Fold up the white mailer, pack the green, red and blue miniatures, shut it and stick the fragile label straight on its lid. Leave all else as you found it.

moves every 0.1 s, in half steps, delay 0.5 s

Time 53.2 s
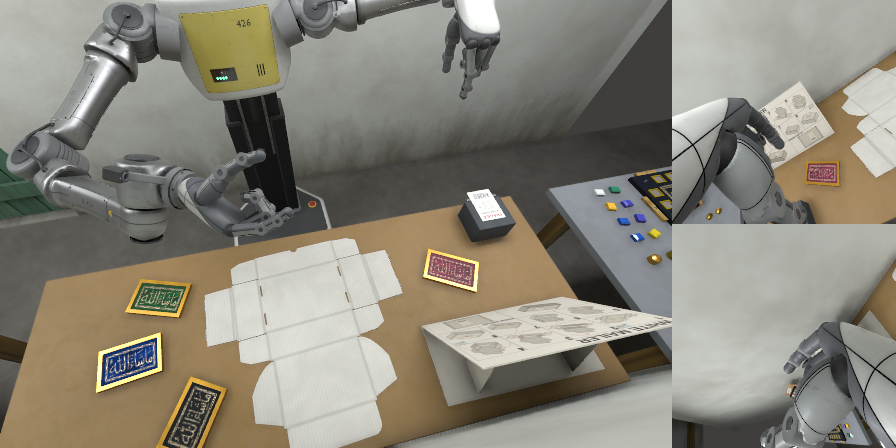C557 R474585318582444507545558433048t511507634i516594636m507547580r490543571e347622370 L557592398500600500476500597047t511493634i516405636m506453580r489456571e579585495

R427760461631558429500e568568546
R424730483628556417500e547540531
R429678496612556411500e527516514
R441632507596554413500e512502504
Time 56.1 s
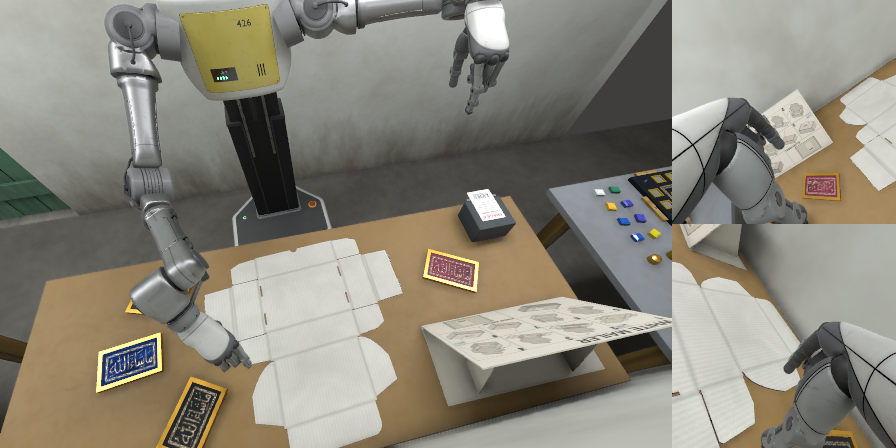C557 R439697291511599491577486438048t511507634i516594636m507547580r490543571e375662387 L560597388495600496482503598047t511493634i516405636m506453580r489456571e580591490

L487636380490518500500e450604405
L469652385492516497500e437604409
L450658394492516494500e427600413
L435660405494518491500e417594419
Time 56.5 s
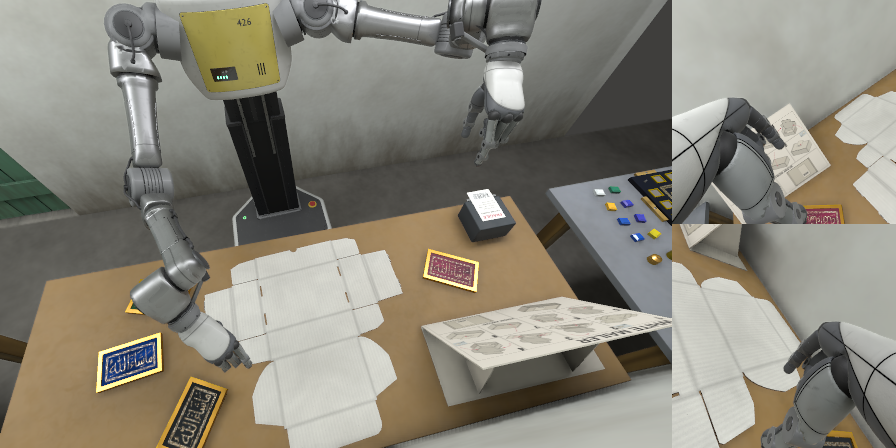C557 R439698291511599491578486438048t511507634i516594636m507547580r490543571e375661387 L565613366487598489493510599047t511493634i516405636m506453580r489456571e579609474

L421654417496518488500e413582426
L412646430496518488500e411572435
L409630445498518486500e416560445
L411612459499518487500e422548454
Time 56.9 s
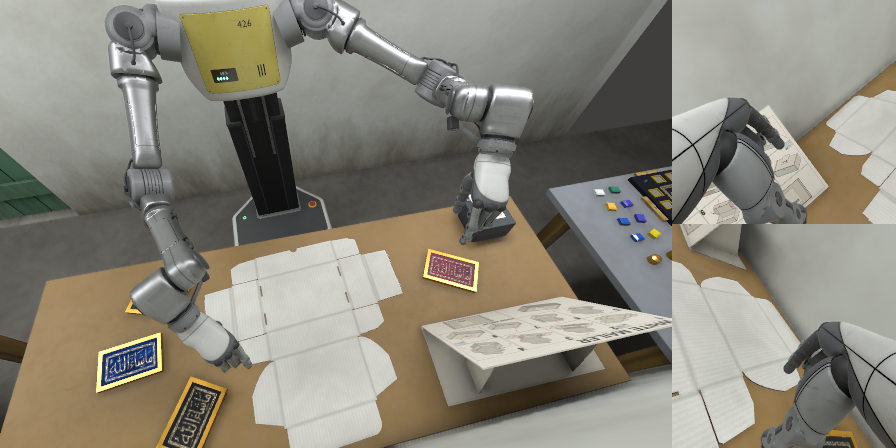C557 R439698290511599491578486438048t511507634i516594636m507547580r490543571e375662387 L562644340483598486507515599047t511493634i516405636m506453580r489456571e569631455

L420590470498516489500e432536461
L436566479499512492500e445524471
L454544489499508494500e461516479
L475520497498504496500e476508485
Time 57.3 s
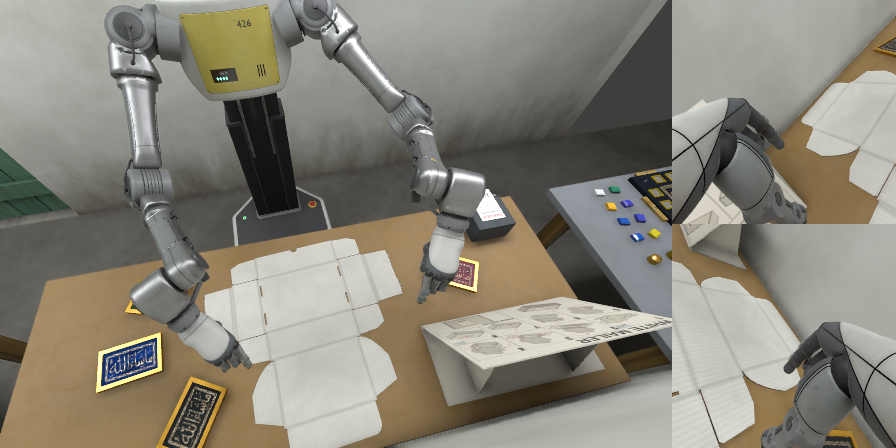C557 R439698290511599491578486438048t511507634i516594636m507547580r490543571e375662387 L545677322488598486522516596047t511493634i516405636m506453580r489456571e551649440

L492506501e489500492
hold
hold
hold
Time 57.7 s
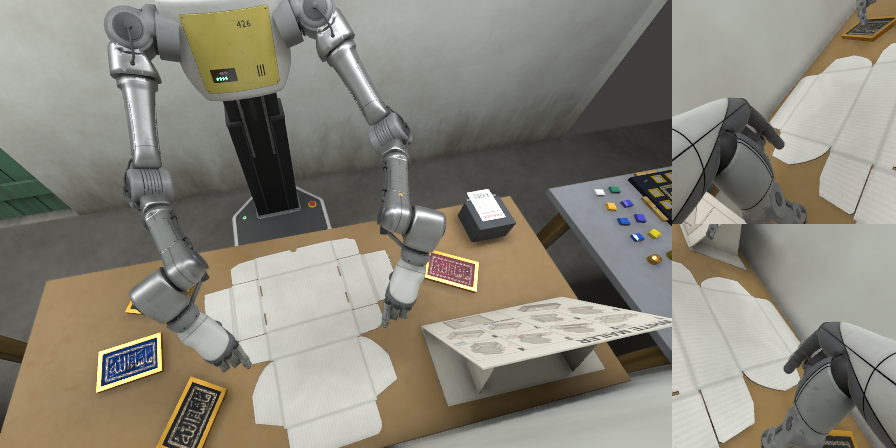C557 R439698290511599491578486438048t511507634i516594636m507547580r490543571e375662387 L530696316494599487534514593047t511493634i516405636m506453580r489456571e537657433

R499512502 L499512502
R499528502 L499526502
R500534503 L497532500
R500534503 L497532500
R498534503 L497532500
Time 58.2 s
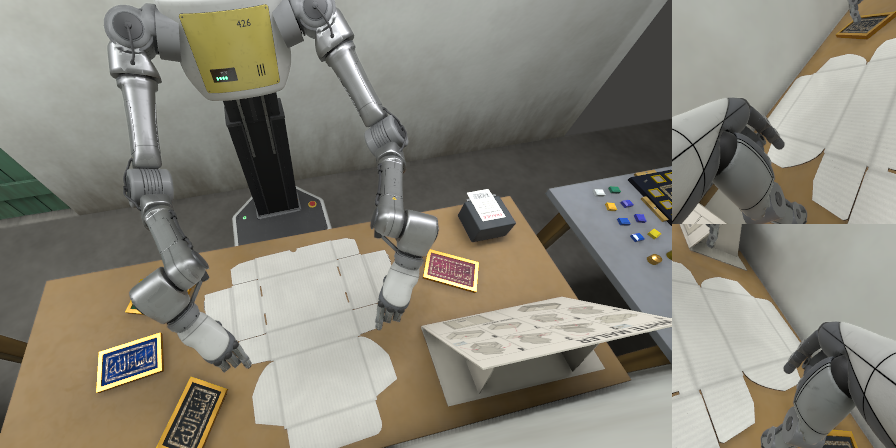C557 R439698291511599491578486438048t511507634i516594636m507547580r490543571e375662387 L528698316495599487535514593047t511493634i516405636m506453580r489456571e534659432

R498532503 L498532503
R500532503 L498532503
R502530504 L499530502501500498500
R503524507 L494524501
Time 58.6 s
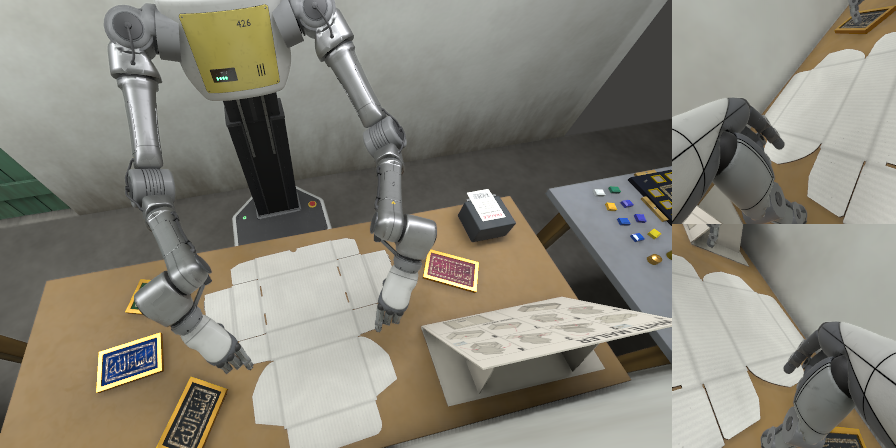C557 R439703290511599491578486438048t511507634i516594636m507547580r490543571e376663388 L528703315495599487535514593047t511493634i516405636m506453580r489456571e533660432

R504516508 L488514504
R507506515 L483506510
R509504526t500501500 L478502517
R507504535 L486504527
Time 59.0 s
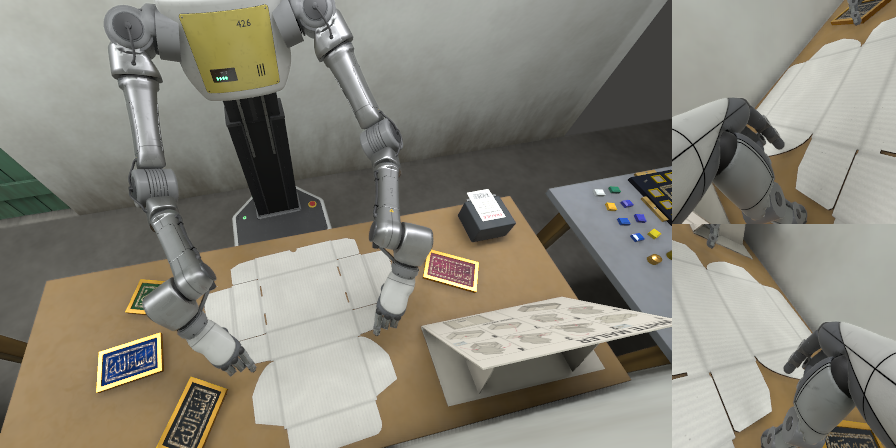C557 R439710290511599491578486438048t511507634i516594636m507547580r490543571e377664389 L528710315495599487535514593047t511493634i516405636m506453580r489456571e531662432

R507504542 L498504538
R505504552 L505502552
R506504563 L504502564
R506504568 L506502568t500503500
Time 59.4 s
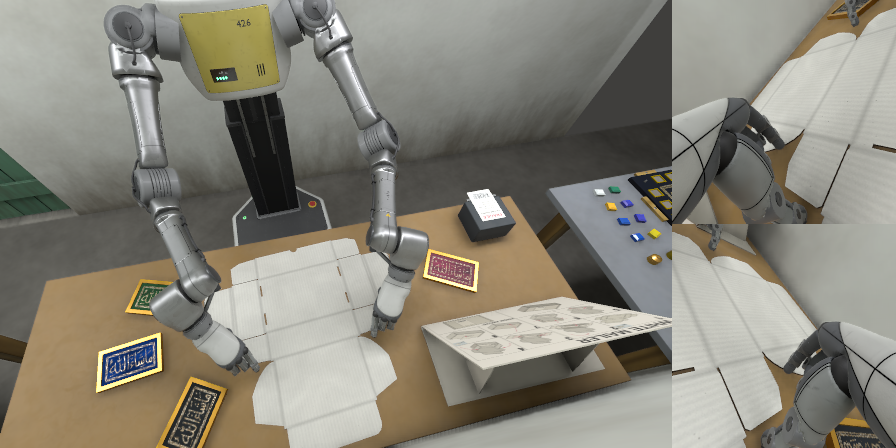C557 R440714292511599491578486438048t511507634i516594636m507547580r490543571e378665390 L526714315495599487535513593047t511493634i516405636m506453580r489456571e529663432

R505504565t500498500e478534538 L505502565t500504500
R503504551e479522527 L506504551
R501502533 L503502534
R498494513t499497500 L504494515t499504499
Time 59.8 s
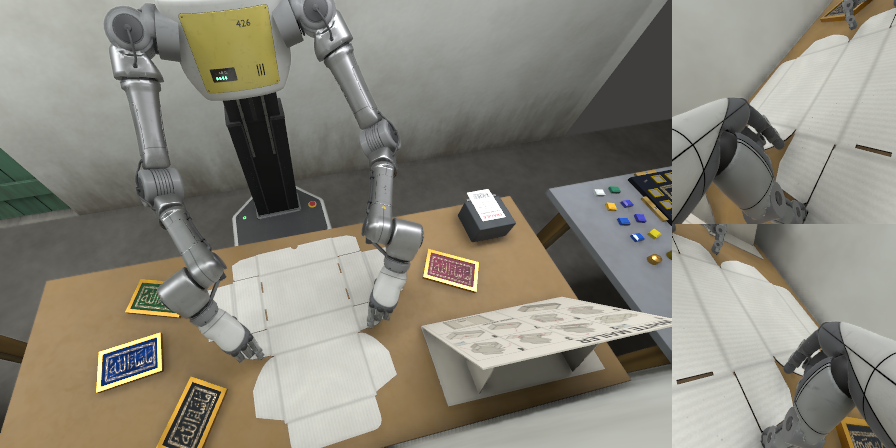C557 R442714300510599491578487438046t512509634i516594636m507547580r490543571e376671396 L525714323496599487535513593045t512490634i516405636m506453580r489456571e532668439

R498484503t499495500i500503500 L505482506t500501498i500501499
R510464507501496498500t499493500i500506500 L498458506t501495494i500505495
R528452520503490500500t499492500i500509500 L483444517497500500500t502490492i500508492
R548464536506480502500t498491500i500510500 L461452541493498503500t503489490i500509489
